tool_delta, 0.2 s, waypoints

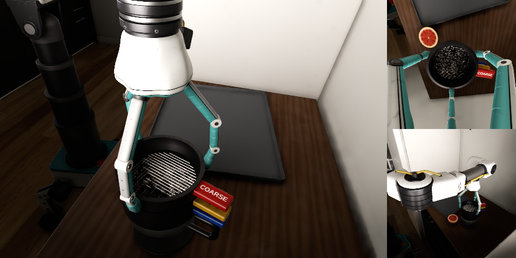R -37 276 243, 0 100 0, 63 0 -78, 125, tips 0 -67 199, 60 35 200, -61 36 199. Base. Camera 440, 3 63 77, 100 -5 0

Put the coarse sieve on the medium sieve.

R500500504500500500485t500522500i471483500m531482500 B500500500
